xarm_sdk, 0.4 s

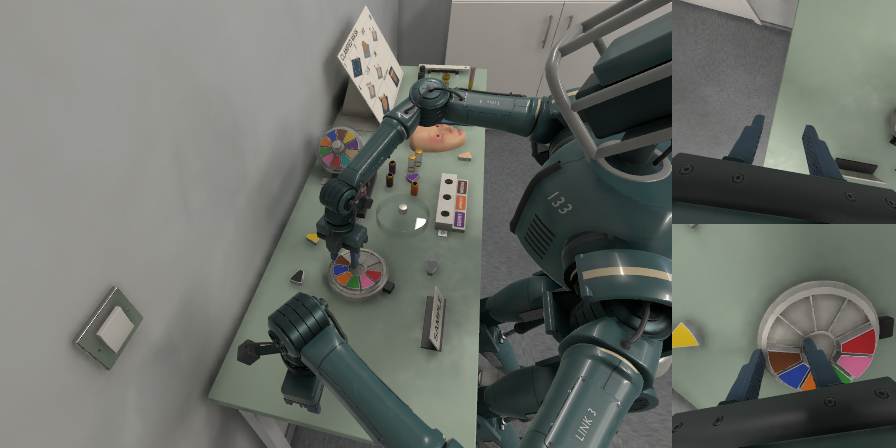R 510 8 839, 0 1 -100, -96 29 0, 48. L 450 368 971, 0 0 -100, 0 -100 0, 47. Base. Camera 305 584 1620, 24 -64 -73, -96 -26 -9
right.set_servo_cartesian([509.6, 7.6, 839.1, 180.0, 0.6, -106.8])
right.set_gripper_position(371)
left.set_servo_cartesian([450.1, 368.4, 970.5, -179.8, 0.2, 0.0])
left.set_gripper_position(367)
base.move(0.0, 0.0, 0.0)

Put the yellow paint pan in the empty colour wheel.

right.set_servo_cartesian([510.3, 7.2, 849.1, 180.1, 0.6, -106.8])
right.set_gripper_position(372)
left.set_servo_cartesian([450.0, 368.5, 970.3, -179.8, 0.2, 0.0])
